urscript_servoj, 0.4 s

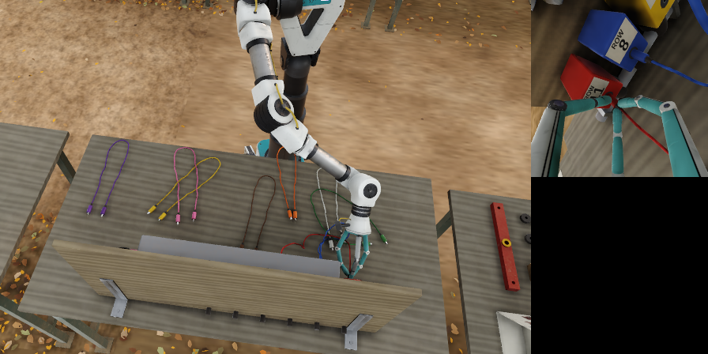R joints 72 5 -114 59 34 -62 -74, 815 -29 101, 67 -24 -70, -66 23 -71, 12, tips 0 -22 199, 7 -1 196, -8 0 197. Torso joints 505. Base. Camera 1186 -473 1426, -50 16 -85, 23 97 5
servoj([1.2622, 0.0846, -1.9934, 1.0325, 0.5879, -1.0755, -1.2850])
rq_move(238)
set_thumb([0.000, -0.022, 0.199])
set_index([0.007, -0.001, 0.196])
set_middle([-0.008, 0.000, 0.197])
set_torso([0.505])
set_base([0.000, 0.000, 0.0000])

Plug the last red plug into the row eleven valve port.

servoj([1.2609, 0.0837, -1.9945, 1.0370, 0.5858, -1.0793, -1.2816])
rq_move(223)
set_thumb([0.000, -0.018, 0.199])
set_index([0.018, 0.012, 0.200])
set_middle([-0.018, 0.011, 0.200])
